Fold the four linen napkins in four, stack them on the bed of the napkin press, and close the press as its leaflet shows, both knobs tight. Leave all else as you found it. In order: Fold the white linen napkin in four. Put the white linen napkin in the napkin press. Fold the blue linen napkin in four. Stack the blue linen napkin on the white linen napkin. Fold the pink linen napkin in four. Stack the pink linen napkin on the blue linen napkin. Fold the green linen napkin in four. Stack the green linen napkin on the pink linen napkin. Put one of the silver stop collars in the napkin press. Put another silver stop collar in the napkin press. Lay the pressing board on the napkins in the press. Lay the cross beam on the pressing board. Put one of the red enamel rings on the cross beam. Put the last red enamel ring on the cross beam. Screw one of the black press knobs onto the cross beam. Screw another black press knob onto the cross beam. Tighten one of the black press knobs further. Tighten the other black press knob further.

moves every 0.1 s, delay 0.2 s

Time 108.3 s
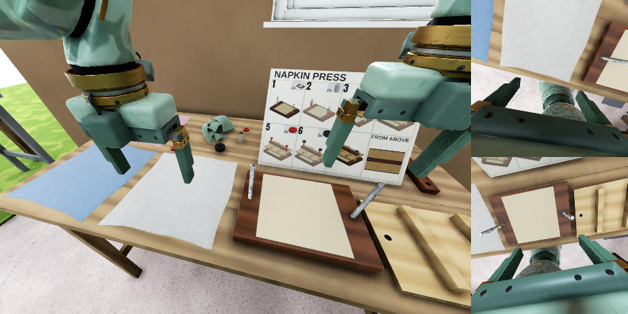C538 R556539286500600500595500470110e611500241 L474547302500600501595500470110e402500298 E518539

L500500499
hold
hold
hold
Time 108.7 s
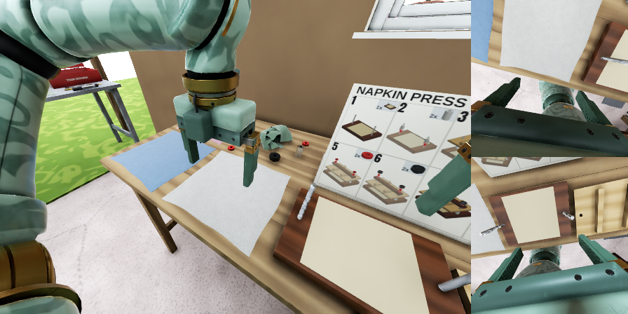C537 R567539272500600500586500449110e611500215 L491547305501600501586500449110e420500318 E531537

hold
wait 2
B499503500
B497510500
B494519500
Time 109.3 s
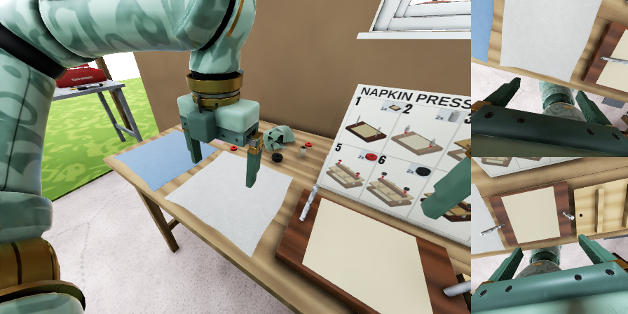C537 R567539271500600500586500449110e610500214 L492547305500600501585500448110e420500319 E531537

R498499500 B492528499
B490536499
B488542499
B486548499
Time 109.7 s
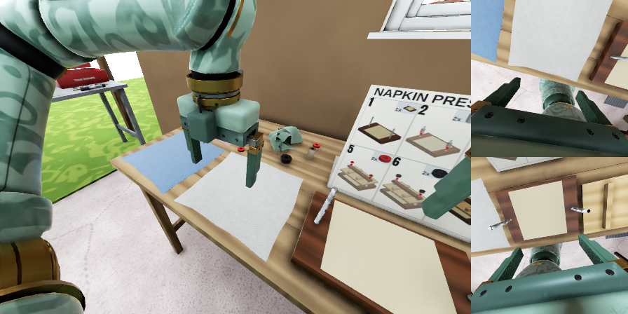C537 R568539271500600501586500449110e610500214 L492547305500600501585500448110e420500319 E531537

B485550499
B485550500
B485549500
B486545499
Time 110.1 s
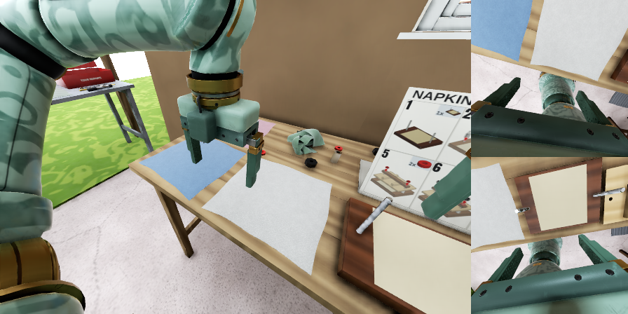C537 R568539271500600500586500449110e611500214 L492547305501600501585500448110e421500319 E531537

B488541499
B490535499
B492526500
B495517500
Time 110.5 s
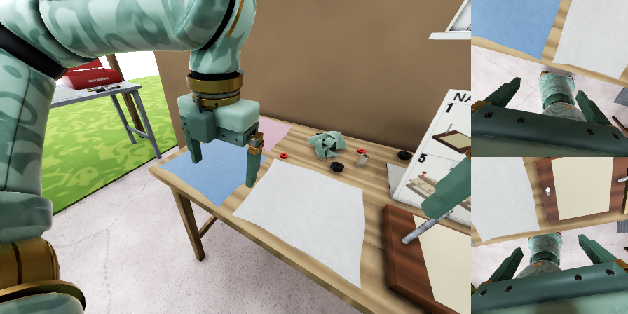C537 R568539271500600500586500449110e611500214 L492548305501600501585500448110e421501319 E531537

B498508500
hold
hold
hold
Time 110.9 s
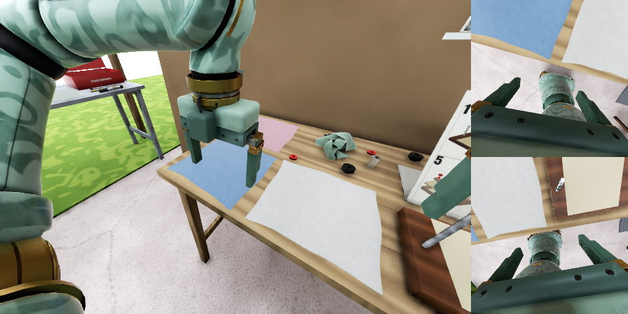C537 R568539271500600500586500449110e611500214 L492548305501600501585500448110e421501319 E531537

hold
hold
hold
hold
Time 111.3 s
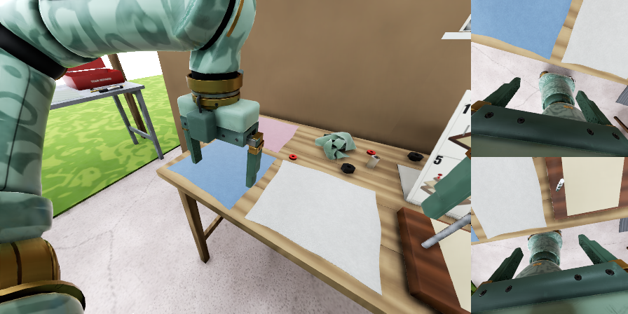C537 R568539271500600500586500449110e610500214 L492547305501600501585500448110e421500319 E531537

E486502
E458505
E425509
E401512
E394513
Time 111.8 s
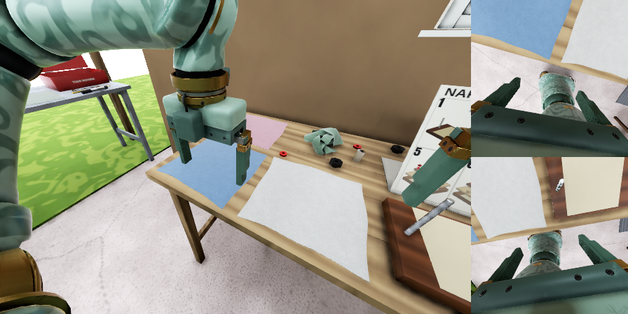C538 R561539281500600500592500462110e611500231 L481547304500600501592500461110e408500306 E523538

E408511
E439507
hold
hold
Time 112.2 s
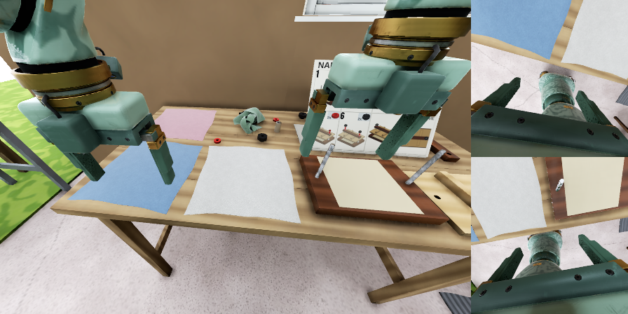C541 R535538302500600500600500502110e601499276 L453546291500600501600500501110e385499265 E500541

hold
hold
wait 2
R498500503500503500500 L502500505500503500500
R496500507500508500492 L504500511500508500492
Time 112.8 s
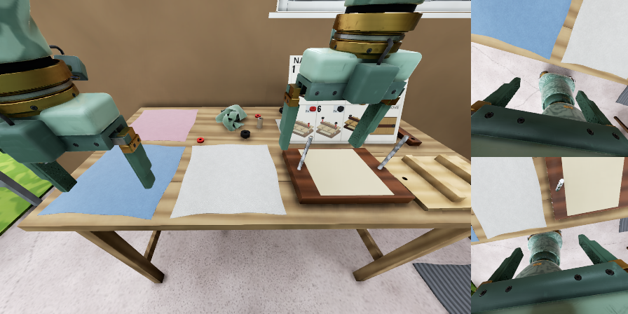C541 R532538304500600500600500506110e599499281 L450546289500600501600500505110e384499260 E497541

R494500512500512500500 L506500518500512500500
R493501515500515500495 L507501523500515500495
R493502517500516500500 L507502525500516500500
R494503517500516500495 L507502524501516500495
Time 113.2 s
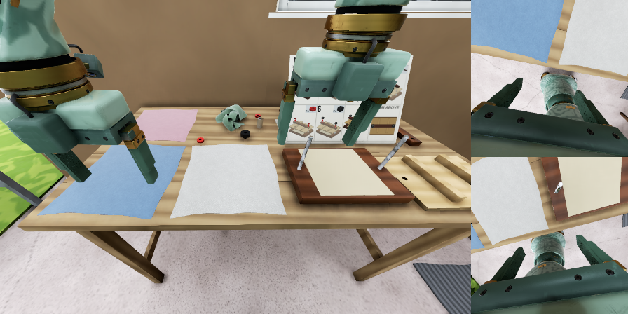C541 R530538308500600500600500492097e596499283 L452546296500600500600500491097e387501266 E497541

R494504517501516500500 L507503523501516500500
R494504516501516500495 L507504523500516500495
R495505517500516500500 L506504523500516500500
R495506517500516500495 L506505523501515499494
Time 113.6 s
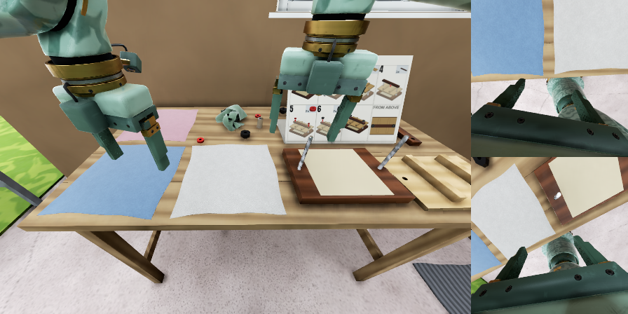C541 R527540316500600500594500467087e591500287 L455548307500600500594500466087e392505274 E497541

R495507517501516500500 L506505523501515499500
R496507517501515500495 L506506522501516500495
R497507517500515500500 L506507522501516500500
R496508517500516500495 L505507522500516500495
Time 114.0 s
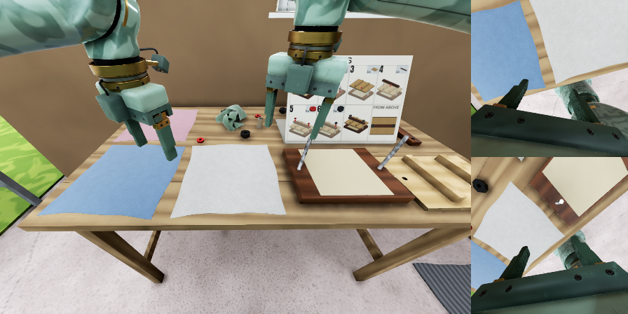C541 R525543324500600500583500445077e587502290 L458550317500600500583500444076e398510281 E497541

R496509517501516500500 L504507521500516500500
R497510517501516500495 L504508521501516500495
R498511517500516500500 L505509521501516500500
R498511518500516500494 L504509521501516500495
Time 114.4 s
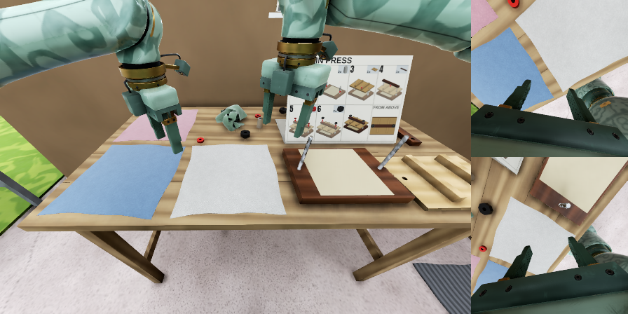C541 R523547332500600500567500426067e583505293 L460554327500600499567499425066e403516286 E497541

R498512518501516500500 L503509521501516500500
R498512517501516500495 L503510521501516500495
R498513517501516500500 L503510521500516500500e516518510
R498513518501516500495 L502510520500516500495e517519510
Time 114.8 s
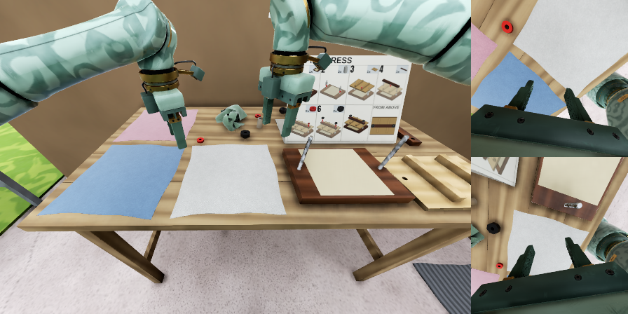C541 R522552340500600500546500411056e578509296 L461558337500600500546500411056e409522291 E497541

R498513518500516500500 L502511520501516500500e515517508
R498514517500516500495 L502512520501516500495
R499515518501516500500 L501512520501515500500
R500515518501515500497 L501512519501515500497
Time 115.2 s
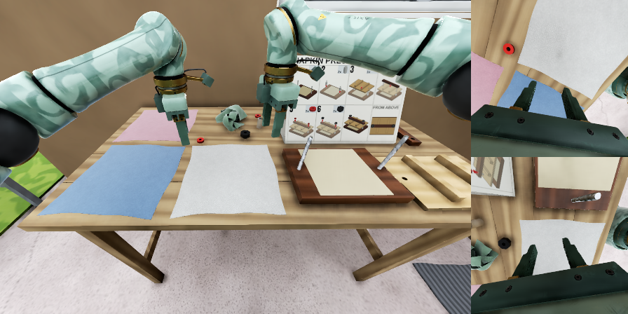C541 R521558348500600499523499403046e573513299 L462563346500600499522499402046e417530295 E497541

R499518518501510500500 L501514519501511500500
R500522518500505500500 L501517519501505500500
R501528518500502500500 L501521518
R502532518501501500497 L500524517501500500497
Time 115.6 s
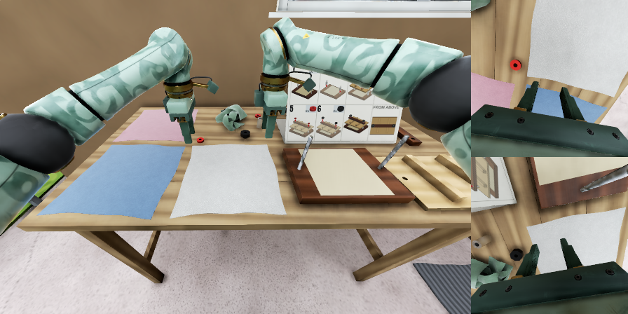C541 R521567356500600500504500400043e567519302 L463570355500600499503499400043e425535297 E497541

R502527515501500500500 L500520514
R502519510 L500514510
R501509504 L500507505
hold
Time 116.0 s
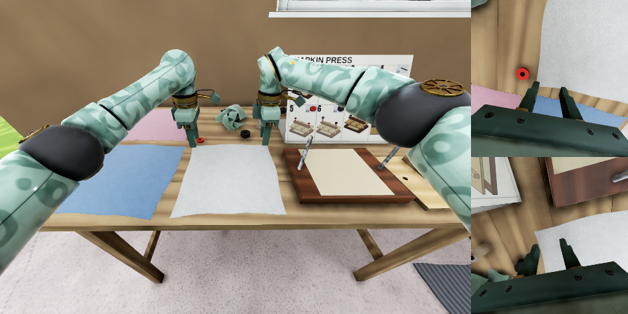C541 R521579363500600499502499400040e562526304 L463580362500600499502499400040e433539298 E497541

R500499499
hold
hold
hold
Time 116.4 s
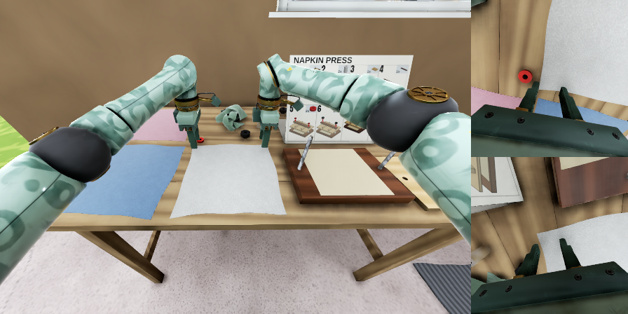C541 R522581364500600500503500400040e562527304 L463581363500600500503500400040e433540298 E497541

L500498499
R500498499
hold
hold
hold
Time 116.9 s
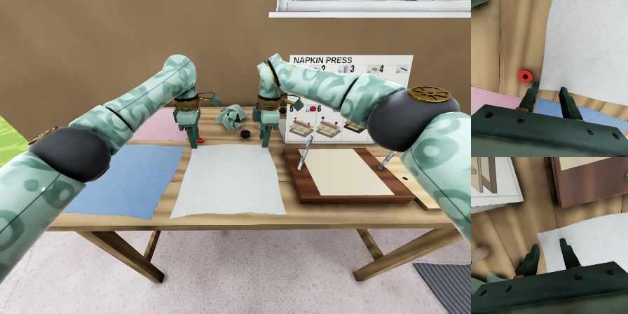C541 R522581364500600500503500400040e562527304 L463581363500600500503500400040e433539298 E497541

R500503497 L501503496
R499508494 L501507493
R499509494 L501509493
R500508495 L501508494
R500504496 L501505496
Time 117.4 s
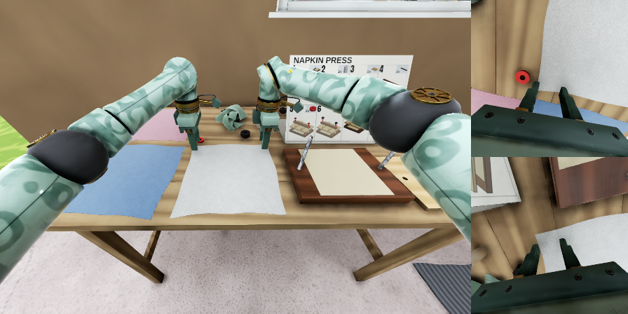C541 R521582363500600500503500400040e564528304 L463582362500600500503500400040e431541298 E497541

R500501498 L500501498
hold
hold
hold
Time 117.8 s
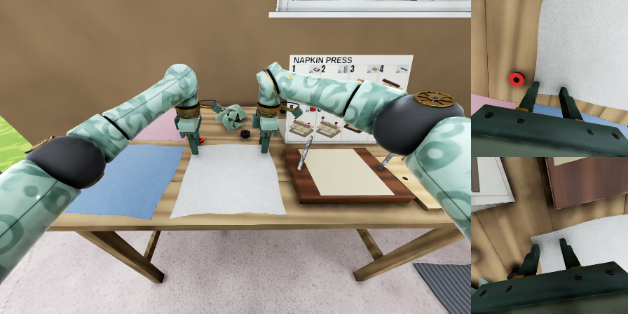C541 R521585362500600500503500400040e566529304 L463585360500600500503500400040e429543298 E497541

R500500499 L500500499
R500502499 L500501499
R500502499 L500502499
R500502500 L500503499
R500502500 L500503499
R500502499 L500502500
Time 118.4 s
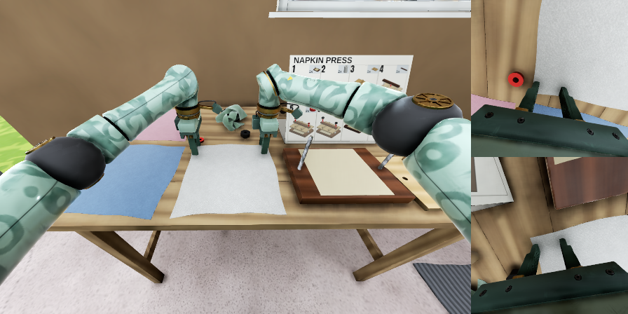C541 R521586362500600500503500400040e566529304 L463586360500600500503500400040e428544297 E497541

R500502499 L500502500
R500502499 L500502499
R500502499 L500502499
R500503499 L500503499
